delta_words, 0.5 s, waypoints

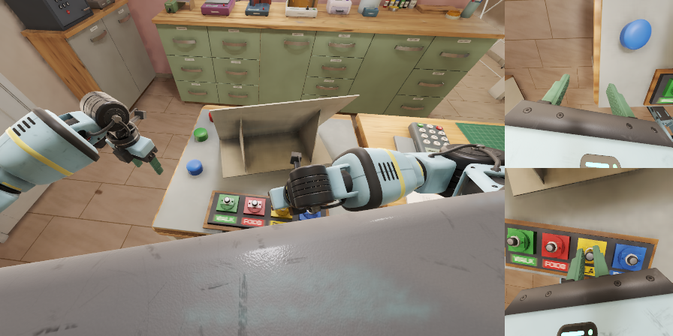R 91 503 248, -8 94 33, 97 0 24, 16. L -322 477 351, 1 100 1, 93 0 -36, 69. Base. Head -9 54. Camera 599, 0 81 59, 100 0 0

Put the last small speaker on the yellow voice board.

R down 12 close 8 L right 0 B500500500
